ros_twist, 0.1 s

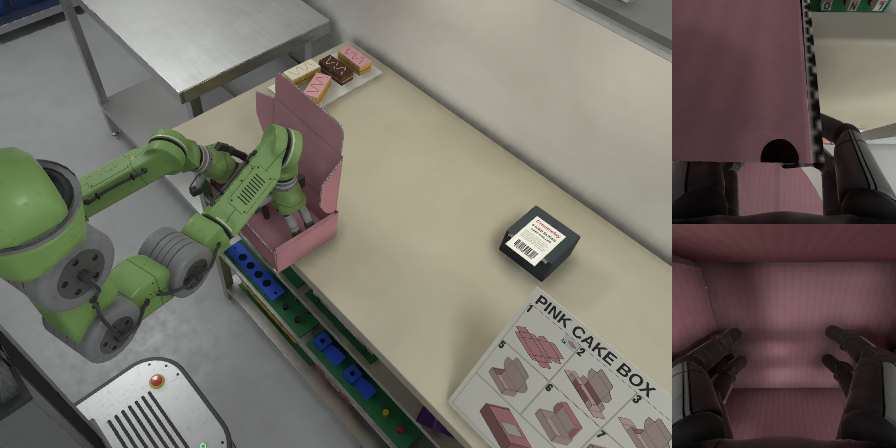R 532 -63 897, 1 0 -100, 1 100 0, 90, tips 18 -53 146, 18 53 147, -18 53 146, -18 -53 147. L 549 104 931, 72 -2 -69, 2 100 0, 37, tips 18 13 146, 18 -41 146, -18 -23 146, -18 13 146. Base. Camera 64 -734 1958, 41 45 -79, 75 -66 2

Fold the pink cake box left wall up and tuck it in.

right_twist: {linear: {x: 0.002, y: 0.003, z: -0.001}, angular: {x: 0.00, y: 0.00, z: 0.00}}
right_gripper: {position: 0.092}
right_thumb: {thumb_x: 0.000, thumb_y: 0.000, thumb_z: 0.000}
right_index: {index_x: 0.000, index_y: 0.000, index_z: 0.000}
right_middle: {middle_x: 0.000, middle_y: 0.000, middle_z: 0.000}
right_ring: {ring_x: 0.000, ring_y: 0.000, ring_z: 0.000}
left_twist: {linear: {x: -0.001, y: 0.003, z: -0.002}, angular: {x: 0.00, y: 0.00, z: 0.00}}
left_gripper: {position: 0.000}
left_thumb: {thumb_x: 0.000, thumb_y: -0.024, thumb_z: -0.016}
left_index: {index_x: 0.000, index_y: 0.041, index_z: -0.015}
left_middle: {middle_x: 0.000, middle_y: 0.031, middle_z: -0.017}
left_ring: {ring_x: 0.000, ring_y: -0.029, ring_z: -0.020}
cmd_vel: {linear: {x: 0.000, y: 0.000}, angular: {z: 0.00}}
